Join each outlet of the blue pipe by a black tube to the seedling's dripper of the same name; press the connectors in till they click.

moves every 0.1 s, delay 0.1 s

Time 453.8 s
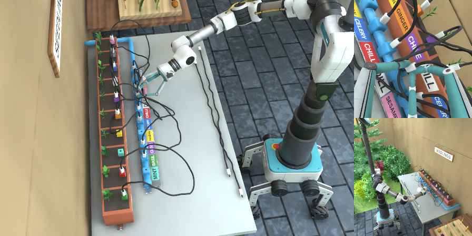C551 R454853571420536452440459569010t500488698i494507693m489505697e582805658

hold
hold
R502500498
R502503498
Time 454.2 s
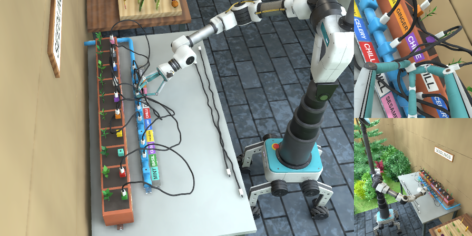C551 R454853572420536452440459569010t500488698i494507693m489505697e582805658

R503505498
R503506498
R503506498
R503506497
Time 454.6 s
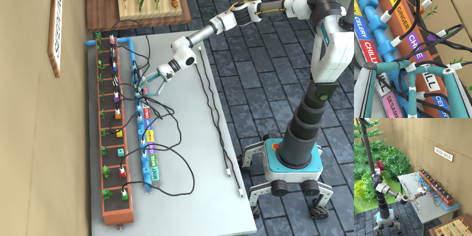C551 R454855572420536452440459569010t500488698i494508693m489505697e582805658

R503505498501501500500
R503505498
hold
hold
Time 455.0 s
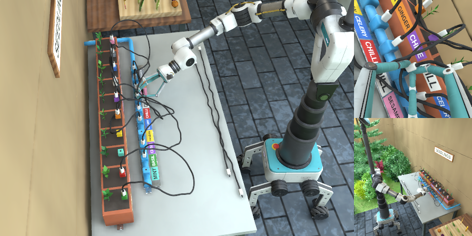C551 R454855571420536452440459569010t500488698i494508693m489505697e582806657

hold
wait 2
R503506498500500499500t500545476i465468470m553471463
R502508498t500548473i462467466m556469459
R502510499i462466465
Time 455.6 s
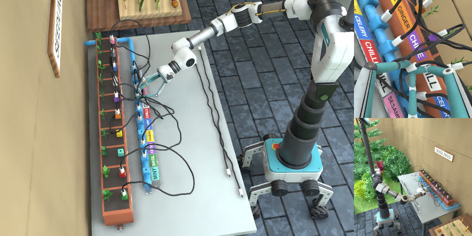C551 R454855571420536452441459569010t500489697i494508693m489505697e582807657

R502511499m557468459
R503512499
R503514499
R503516499
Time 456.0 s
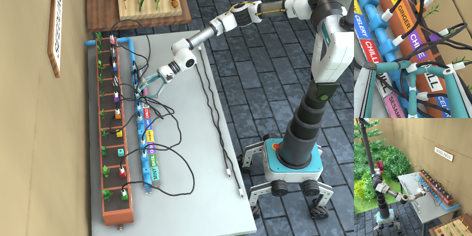C551 R454856571420535452441459569010t500489696i493509693m489506697e581805657

R503517500
hold
hold
hold
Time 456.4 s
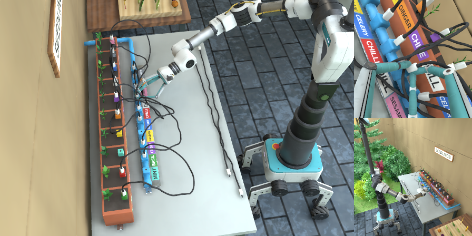C551 R454857571420535452441459569010t500490696i493509693m489506697e580804656

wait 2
R502506499t500544477i465467469m554469462
R501498498t500540479i469469473m551471466
R500495498t500538482i471470477m548473470
R501494498t500536483i474472479m546474472
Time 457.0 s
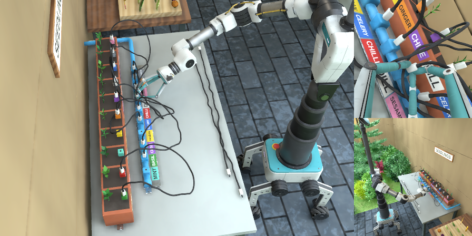C551 R454857571420536452440459569010t500490696i493509693m489506697e581805656

R501494498500500500500t500535484i476473481m544476474
Rt500535484i477474482m544477475
Rt500534485i478475483m543478476
Rm542478476
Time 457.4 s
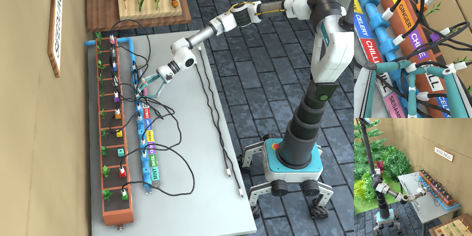C551 R454857571421538452440459569011t500488697i492507693m488504697e581805657

Rt500534485i479476483
Rt500533485i479478483m541479477
Rt500523490i489483491m531485485
Rt500504499i510495502m510497497
Rt500490502i525504507m494506502
